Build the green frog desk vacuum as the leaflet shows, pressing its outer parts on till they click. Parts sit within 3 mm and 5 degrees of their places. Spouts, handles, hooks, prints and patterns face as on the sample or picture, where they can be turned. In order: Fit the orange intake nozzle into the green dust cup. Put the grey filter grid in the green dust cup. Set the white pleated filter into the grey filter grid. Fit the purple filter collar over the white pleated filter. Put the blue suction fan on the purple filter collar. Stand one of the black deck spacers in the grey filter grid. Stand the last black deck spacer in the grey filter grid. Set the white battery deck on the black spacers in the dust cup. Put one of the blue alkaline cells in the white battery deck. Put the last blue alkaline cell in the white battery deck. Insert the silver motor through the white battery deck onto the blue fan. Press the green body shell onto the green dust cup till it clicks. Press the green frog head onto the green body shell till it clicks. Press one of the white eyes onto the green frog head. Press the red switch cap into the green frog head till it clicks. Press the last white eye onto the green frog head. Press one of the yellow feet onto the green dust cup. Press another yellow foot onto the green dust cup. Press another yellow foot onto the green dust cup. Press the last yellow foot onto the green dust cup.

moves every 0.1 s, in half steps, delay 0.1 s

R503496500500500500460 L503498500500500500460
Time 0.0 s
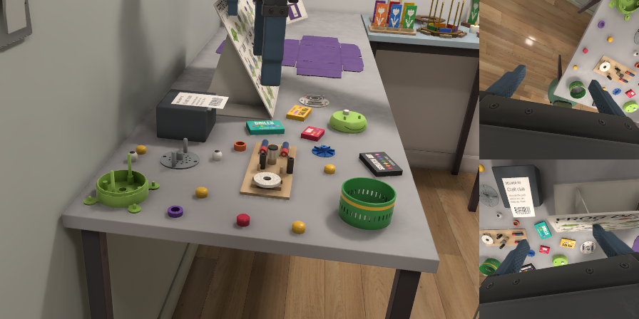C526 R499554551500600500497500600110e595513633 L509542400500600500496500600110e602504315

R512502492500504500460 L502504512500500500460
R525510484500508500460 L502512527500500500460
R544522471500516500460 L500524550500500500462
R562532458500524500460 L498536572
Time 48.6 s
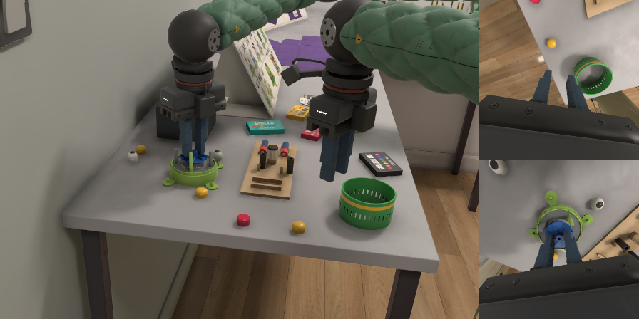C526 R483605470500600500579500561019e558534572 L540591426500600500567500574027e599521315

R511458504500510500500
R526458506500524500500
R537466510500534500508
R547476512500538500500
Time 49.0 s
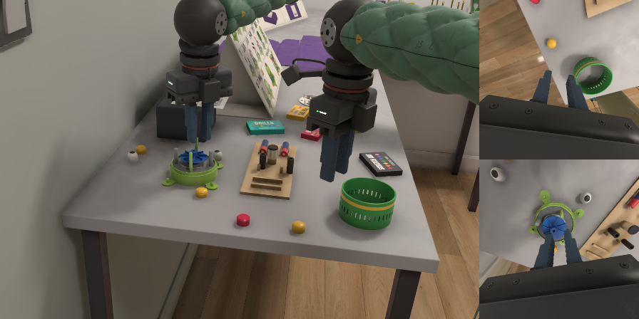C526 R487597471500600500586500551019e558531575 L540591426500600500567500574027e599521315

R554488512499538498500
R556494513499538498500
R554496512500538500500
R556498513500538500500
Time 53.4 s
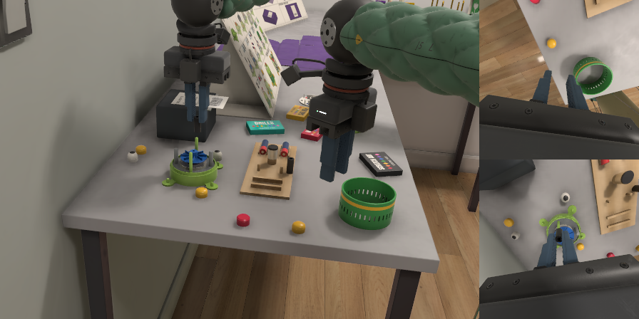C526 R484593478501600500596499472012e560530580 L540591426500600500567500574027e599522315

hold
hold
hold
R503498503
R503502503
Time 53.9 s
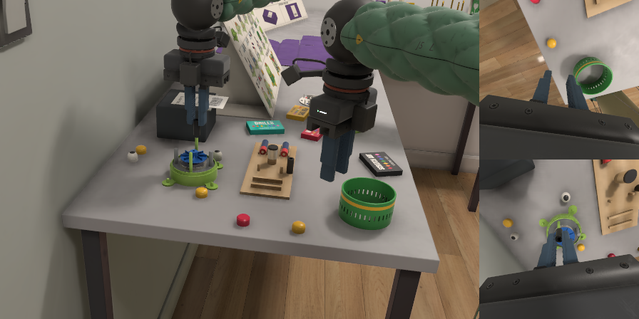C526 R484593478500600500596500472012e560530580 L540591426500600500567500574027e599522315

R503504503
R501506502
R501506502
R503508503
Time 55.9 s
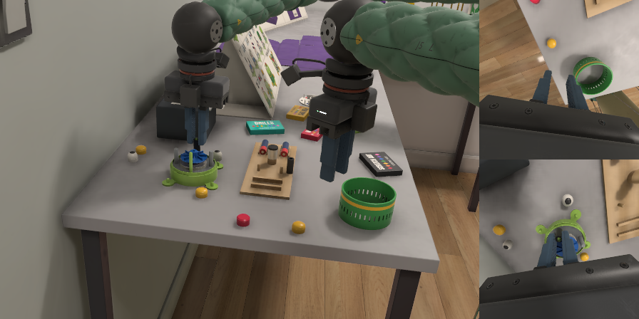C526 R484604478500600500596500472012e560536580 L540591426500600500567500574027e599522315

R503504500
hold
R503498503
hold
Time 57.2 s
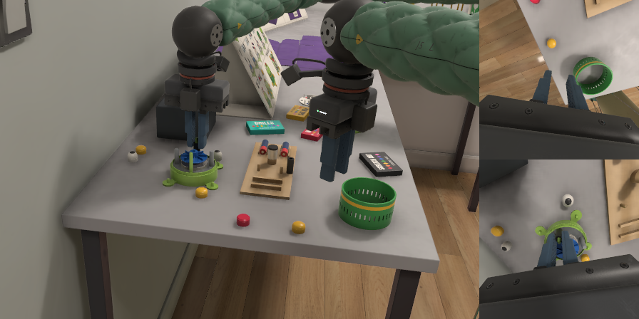C526 R484605478500600500596500472012e560536580 L540591426500600500567500574027e599522315

L501498507
L501496507
R503492500 L501496507
R503476500 L501498510
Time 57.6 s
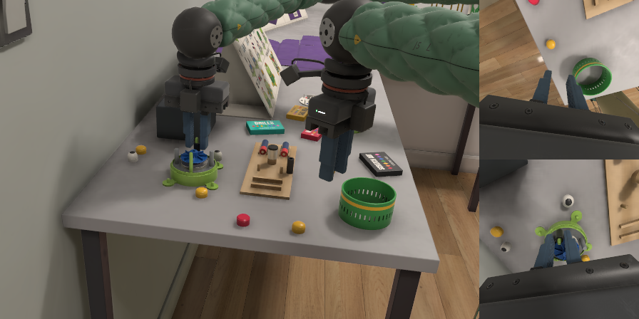C526 R484606478500600500596500472019e560536580 L540591426500600500567500574027e599522315

R507460505 L501498510
R524456522500498500500 L500498513
R544462539500496500521 L499498514
R563476559500496500500 L500498516
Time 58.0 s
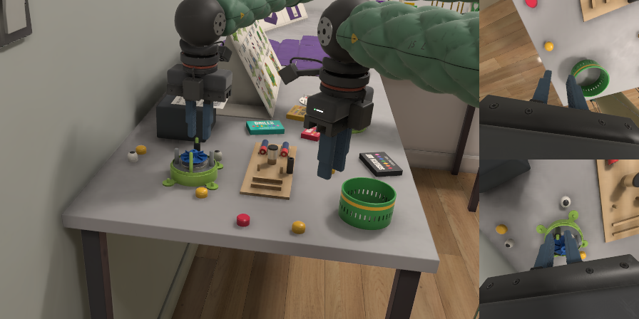C526 R487600480500600500596500473019e561533583 L539591428500600500567500574027e597522317

R578488570500496500500 L498498523
R586498574499494498500 L491502552
R586502574499494498500 L483508585e436506570
R584506578499494498500e549502579 L478512605
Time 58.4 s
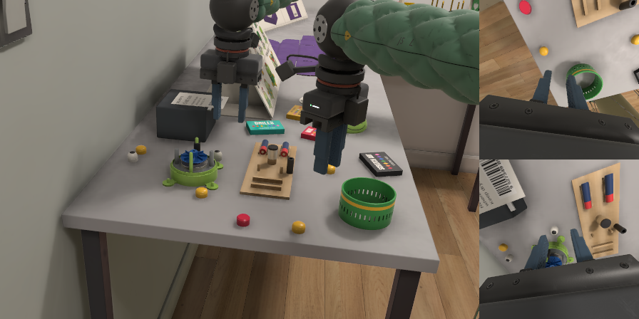C526 R502596493500600500597500477040e570532601 L538591434500600500567500574027e593523321

R583506579502494499500 L477510606
R578504580502496499500 L480512603
R576506580500496500500 L482516599
R571504584499494498500 L483522588e449522585
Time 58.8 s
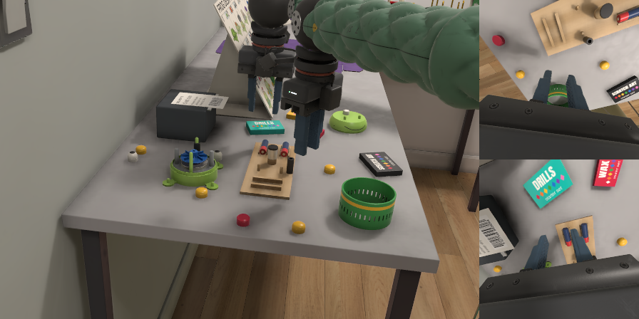C526 R521598513500600500598500481040e586532625 L533595460500600500567500574027e575525345

R568504587500494497500 L486528570e460524570
R562504589502494499500 L492528543e475522548
R559506592502494499500 L497528518
R553500594500496500500 L500512503
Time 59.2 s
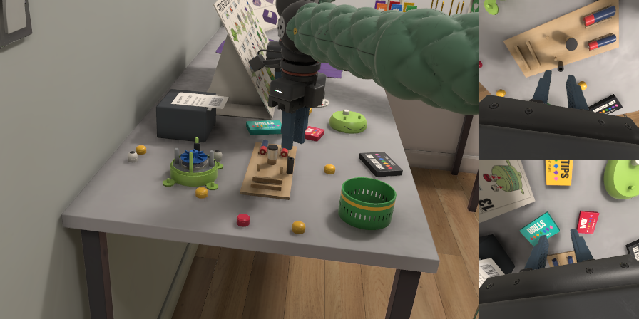C526 R534600530500600500599500485040e599532637 L530601473500600499567500574027e570528355

R550502596500496500500e584496560
R547504602500494500500
R543504600502494499500
R541508601502494499500
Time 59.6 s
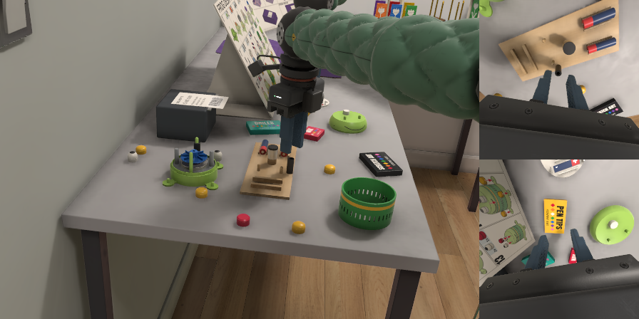C526 R545601551500600499599500489040e621531652 L530603474500600500567500574027e570528355

R540512597500494500500
R535518585500496500500
R530522569502496499500
R519526544
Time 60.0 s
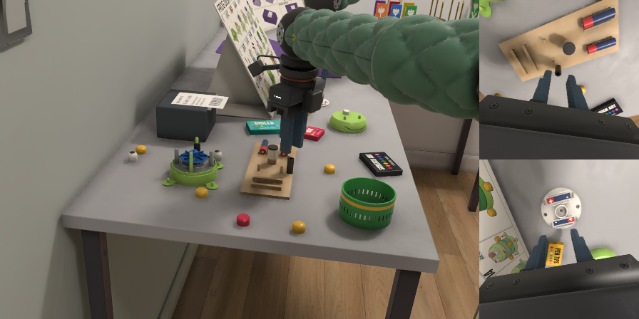C526 R553604573500600499600500493040e642532662 L530603474500600500567500574027e570529355

R510524518
R504516505
hold
hold
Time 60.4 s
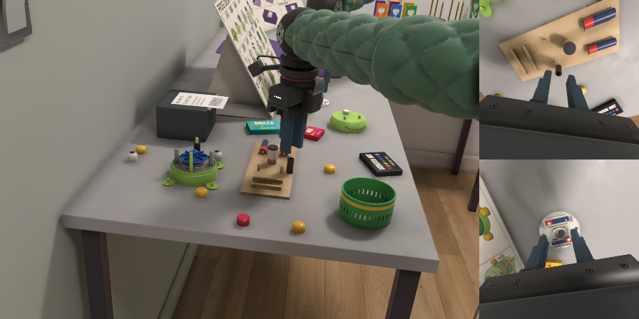C526 R556610579501600500600499494040e647533664 L529603474500600500567500574027e570529355

hold
hold
hold
R500494494 L502498496
hold
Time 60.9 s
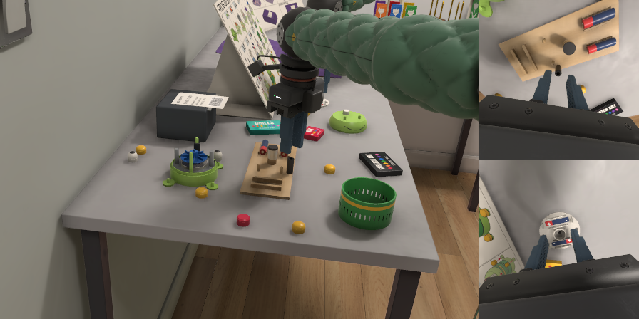C526 R556610579501600500600499494040e647533664 L530603474500600500567500574027e570529355

hold
hold
L503510497
L505524496
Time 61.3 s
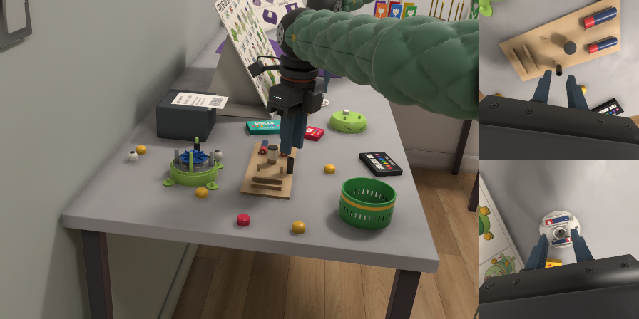C526 R556609579501600500600499494040e647533664 L530604473500600500567500574027e570529355

L503528497
L502522499
L503512497
L503502497
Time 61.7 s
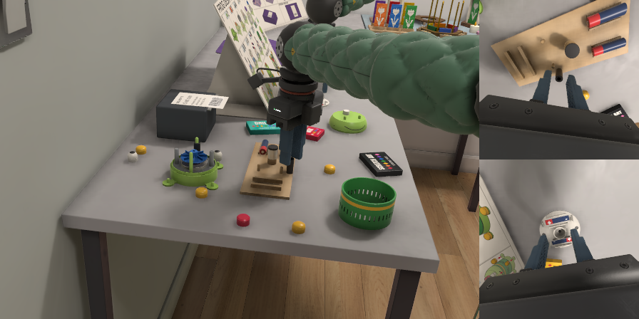C526 R556610579501600500600499494040e647533664 L530609473500600500567500574027e570532355

hold
L502498499500500500473
hold
hold
hold
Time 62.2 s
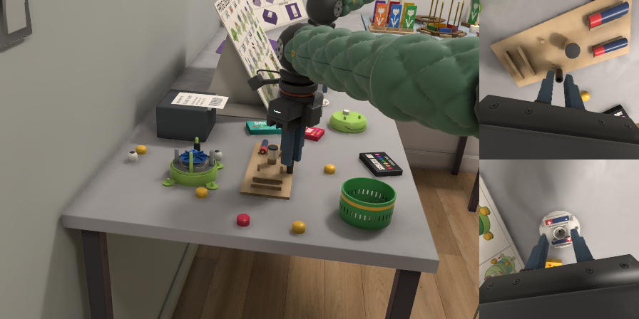C526 R556609579501600500600499494040e647533664 L530610473500600500567500574012e570532355

hold
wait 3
R503510495 L502480499
R505524493 L497460497
R505528496 L478446492
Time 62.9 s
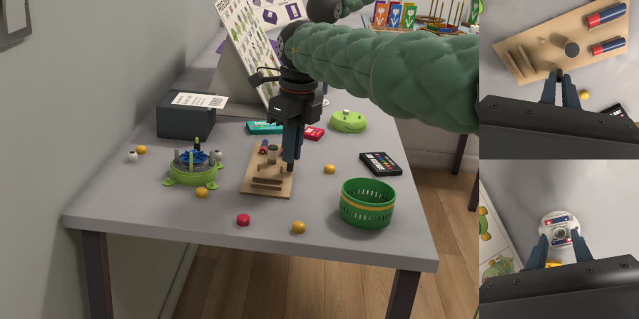C526 R556611578501600500600499494040e646533664 L530607473500600500567500574012e570532355

R503524497500500503461e485502494 L453444488e491474511
R502514499 L428448480e491478518
R502502499500500500500e487496498 L413456477e490486522
Re489506496 L406464475e486490530
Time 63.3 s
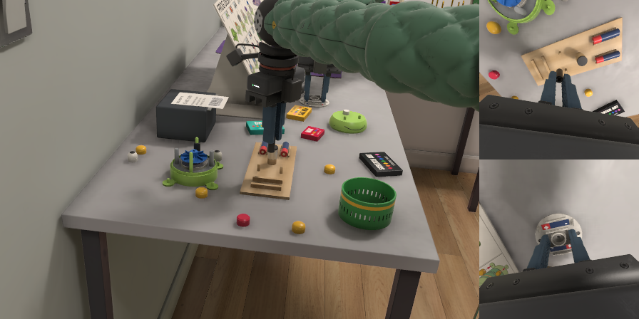C526 R556616578500600500600500494025e646533663 L517596470501600500567500574012e569526355

L403468475e484498534
L401470473e483498538
L404478474e482502541
L415488477e481506545
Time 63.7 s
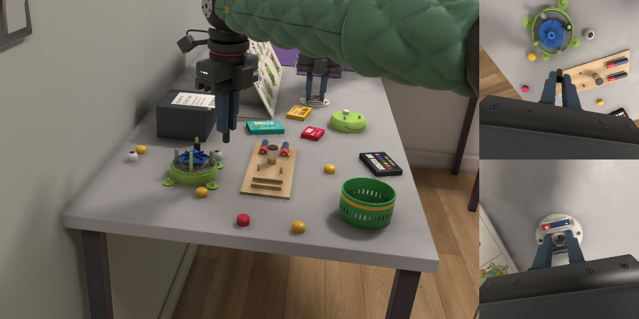C526 R556616578500600500600500494024e646534663 L496590465501600500567500574012e567524360

L435502482e484512540
L460516487
L484522493
L497516497
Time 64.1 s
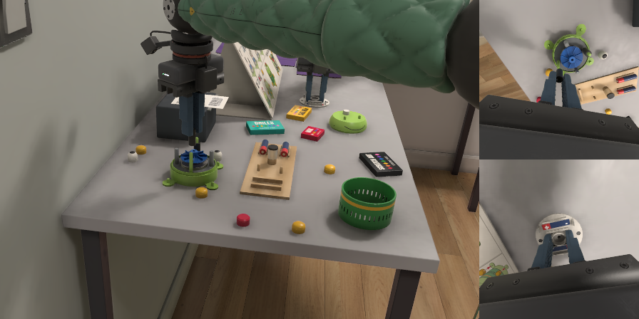C526 R556616578500600500600500494024e646534663 L483592462501600500567500574012e565524365

hold
hold
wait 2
L503500497
L503504497
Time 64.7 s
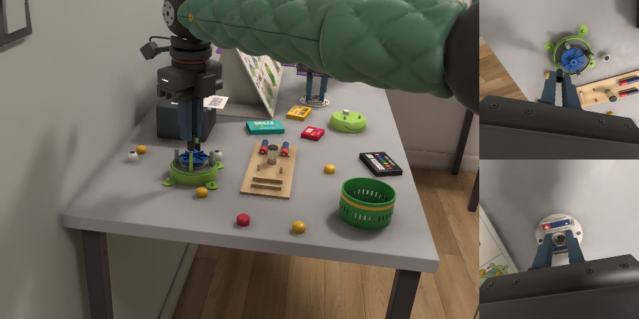C526 R556616578500600500600500494024e646534663 L483594462500600500567500574012e565526366

L503506497
L503506497
L503506497
L502508499
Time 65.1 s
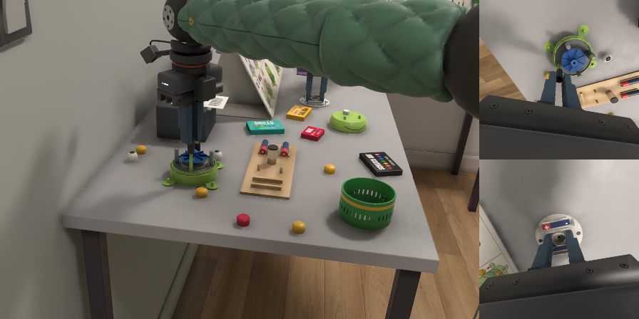C526 R556616578500600500600500494024e646534663 L483595462500600500567500574012e565527366

L503508500
L504506499
L503506497
L500508497
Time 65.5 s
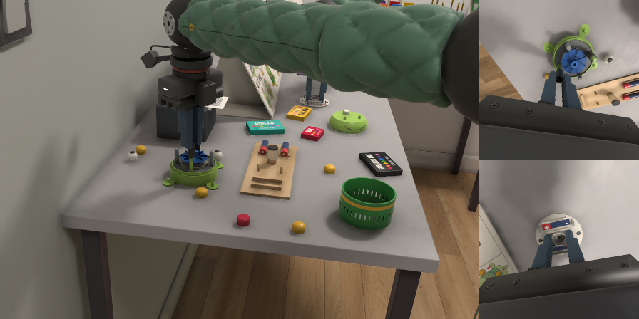C526 R556616578500600500600500494024e646534663 L483598462500600500567500574012e565528366

L502508499
L503508497
L503508497
L502506499
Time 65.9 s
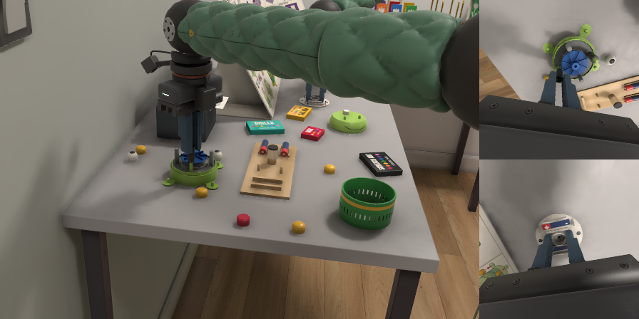C526 R556616578500600500600500494024e646534663 L483600462500600500567500574012e565530366

L502506499
L502506499
L502506499
L502506499
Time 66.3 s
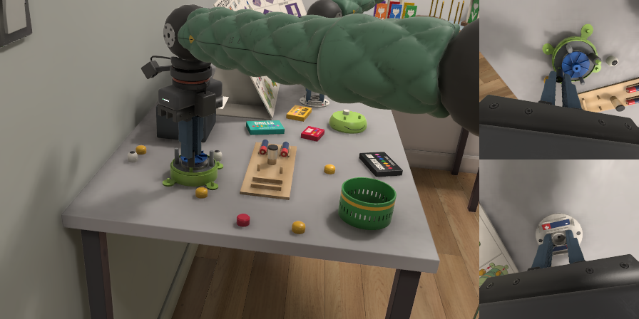C526 R556616578500600500600500494024e646534663 L483602462500600500567500574012e565531366

L503508497
L503508497
L503508497e494508515
L502504499
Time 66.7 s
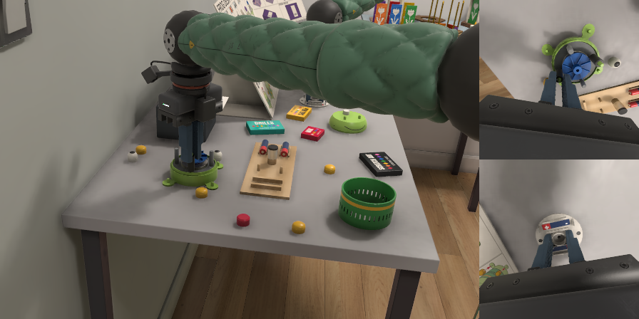C526 R556616578500600500600500494024e646534664 L483605462500600500567500574012e565532366

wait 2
L503498497
hold
R502488496500502500500 L503498497500500500510
R499472493500506500500 L502498499500500500506
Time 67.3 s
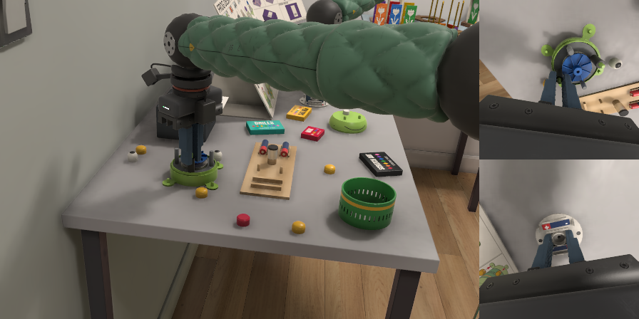C526 R556616578500600500600500494024e646534664 L483605462500600500567500574012e565532366

R491460474500514500500
R482458445500522500500
R473462418500530500500e413496466 L503488497
R468470407500534500500 L503472497
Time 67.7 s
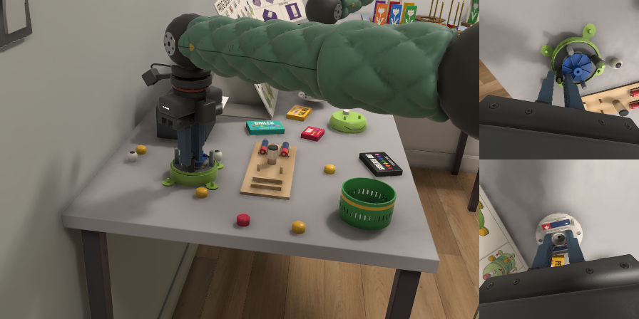C526 R554609572500600499599500484024e641533662 L483605462500600500567500574018e565532366

R467476402500534500500 L512458495
R467482402500534500500 L533458490
R464480402500536500500e397502440 L560460484500500500540
R465482403500534500500 L580472477500500500540e519492455
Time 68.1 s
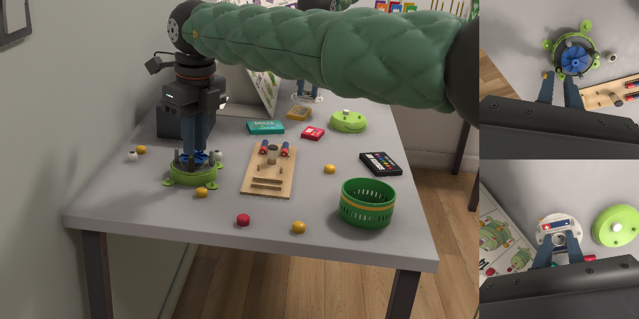C526 R546605551500600500591499459024e621534652 L486599461500600500567500574018e566528363

R461482405500534503500e408506434 L592482472500500500540e523490447
R458482407500534503500e411514429 L596486471500500500540e526494447
R457488408500534500500e413516425 L602496472502500499540e530506446
R451482411500534500500e416504422 L597494473502500499528e528500450
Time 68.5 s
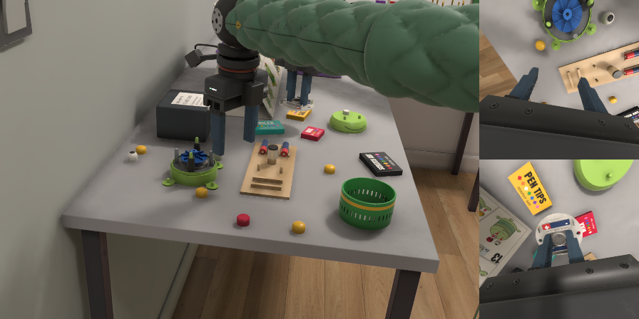C526 R537602531500600500577500436024e601533639 L505595455499600499567501574080e573525349

R446484412500534500500e419506417 L599496471
R443482414498534501500e426504419 L599496471
R440482417498534501500 L600496470
R437482420501534502500 L599498471
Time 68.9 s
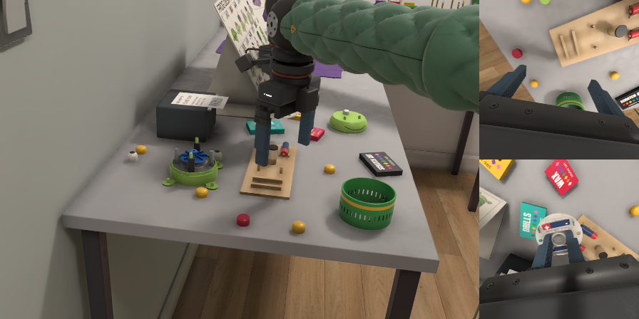C526 R525599511500600500558499419024e585533623 L526594449499600500567501574108e581524336

R433482421501536502500 L599498471e532502460
R431486425498536501500 L599504471e533504459
R431484428498534501500 L589508475e530508464
R431486430501532502500 L574516479
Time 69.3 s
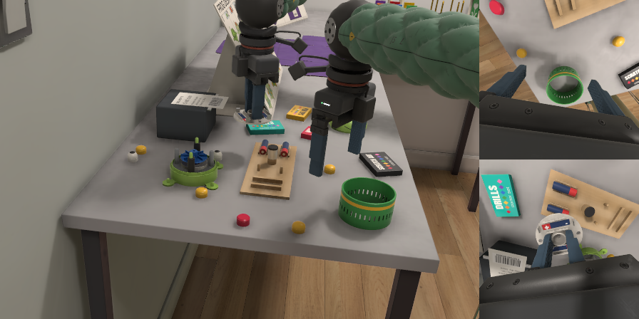C526 R508595492500600499531499405024e569531600 L550595442499600500567500574108e591524323

R426488431501534502500 L552520487
R425494430498536501500 L532526494
R432498435498532501500 L513518500
R444506446500528503500 L506508500
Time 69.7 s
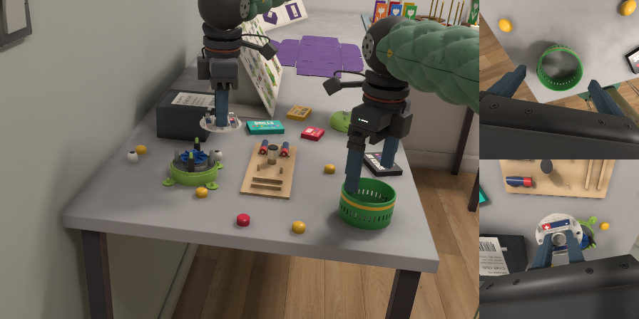C526 R493593479500600500508500400024e562531585 L559599439500600500567500574108e594527320

R461514463500522503500
R481522484498512501500 L503496503
R495518497
R500508503500502500500
